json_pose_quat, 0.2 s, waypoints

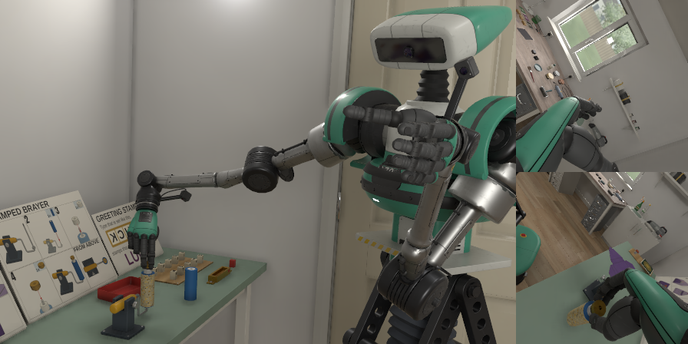R 401 -577 148, 2 0 -100, 42 91 1, 19, tips 18 28 124, 24 62 126, 7 63 125, -10 43 56, -22 42 51. L 475 420 608, 98 -9 15, -11 -98 14, 96, tips 15 12 123, 21 -106 124, 4 -106 125, -13 -107 122, -28 -104 102. Base. Camera 945 1005 658, -47 -87 -15, -88 47 5
{"right": {"position": [0.401, -0.577, 0.148], "rotation": [0.009, 0.216, 0.976, 0.004], "gripper": 0.019, "thumb": [0.018, 0.028, 0.124], "index": [0.024, 0.062, 0.126], "middle": [0.007, 0.063, 0.125], "ring": [-0.010, 0.043, 0.056], "little": [-0.022, 0.042, 0.051]}, "left": {"position": [0.475, 0.420, 0.608], "rotation": [0.089, 0.652, 0.015, 0.753], "gripper": 0.096, "thumb": [0.015, 0.012, 0.123], "index": [0.021, -0.106, 0.124], "middle": [0.004, -0.106, 0.125], "ring": [-0.013, -0.107, 0.122], "little": [-0.028, -0.104, 0.102]}, "base": [0.000, 0.000, 0.000]}

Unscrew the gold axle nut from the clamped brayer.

{"right": {"position": [0.400, -0.577, 0.146], "rotation": [0.009, 0.311, 0.950, 0.005], "gripper": 0.022, "thumb": [0.017, 0.026, 0.124], "index": [0.024, 0.064, 0.126], "middle": [0.007, 0.064, 0.125], "ring": [-0.010, 0.042, 0.056], "little": [-0.021, 0.042, 0.051]}}
